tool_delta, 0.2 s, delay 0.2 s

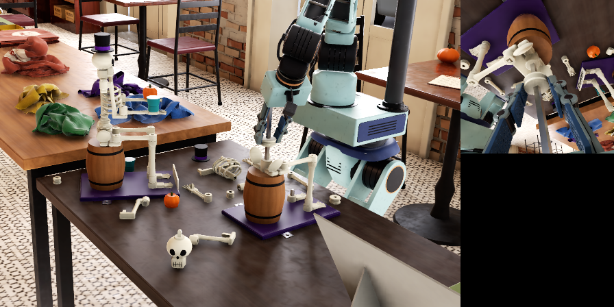R 116 507 1466, -16 88 45, -94 -1 -33, 38. Base. Camera 741, 2 36 93, 100 -4 0

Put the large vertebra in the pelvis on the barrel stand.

R516500530500501500490 B500500500
